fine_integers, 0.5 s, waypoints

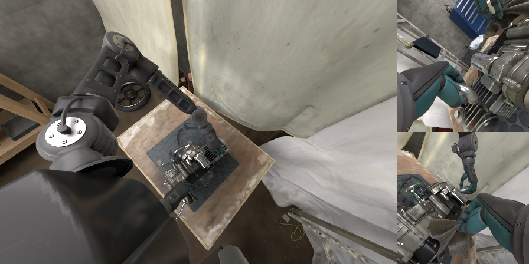R 134 70 210, 28 -9 -96, 93 25 25, 0, tips 12 35 125, 21 49 125, 3 51 126, -12 47 122. L 368 151 194, 24 -19 -95, 18 97 -15, 21, tips 10 -31 123, 20 -65 125, 3 -69 125, -14 -84 121. Base. Camera 192 47 889, 21 31 -93, 83 -56 0
13377,7037,21045,17641,22480,1547,0,1242,3543,12468,2146,4905,12527,313,5084,12640,-1234,4733,12188,36792,15134,19375,2329,28674,-2456,2123,987,-3101,12255,2040,-6534,12520,319,-6914,12481,-1356,-8422,12102,0,0,0

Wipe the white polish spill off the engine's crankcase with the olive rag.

16119,3147,22197,14242,25178,2531,0,2067,7918,10015,1768,2274,11093,519,3552,11800,-1235,4729,12189,36714,15195,19488,1958,28776,-2693,675,2984,-6770,10444,1980,-4031,11506,442,-5561,11994,-1374,-7739,12135,-4,11,1
